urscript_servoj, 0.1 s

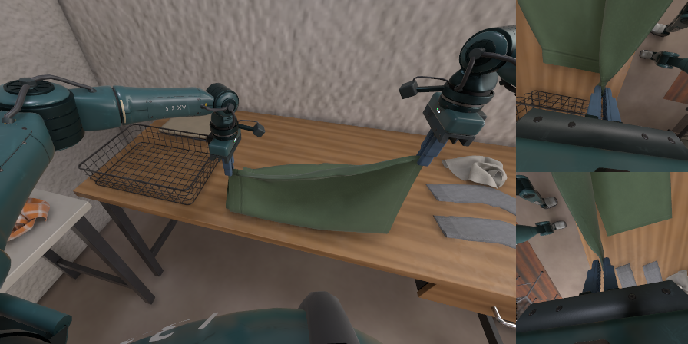R joints 98 37 -92 74 -85 95 -52, 558 -232 1089, 0 0 -100, 100 -1 0, 7. L joints 90 35 -103 76 -86 78 -49, 549 216 961, -1 0 -100, -100 0 1, 5. Torso joints 461. Base. Head 14 43. Camera 110 20 1394, 71 18 -68, 25 -97 0
servoj([1.7101, 0.6394, -1.6044, 1.2925, -1.4778, 1.6495, -0.9095]) # right
rq_move(239) # right
servoj([1.5746, 0.6123, -1.7976, 1.3270, -1.5082, 1.3614, -0.8628]) # left
rq_move(243) # left
set_torso([0.461])
set_base([0.000, 0.000, 0.0000])
set_head([0.2479, 0.7501])

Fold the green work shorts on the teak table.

servoj([1.6933, 0.5336, -1.6070, 1.0805, -1.4955, 1.6397, -1.0169]) # right
rq_move(238) # right
servoj([1.5603, 0.5604, -1.7880, 1.2149, -1.4988, 1.3649, -0.9220]) # left
rq_move(239) # left
set_head([0.2467, 0.7527])
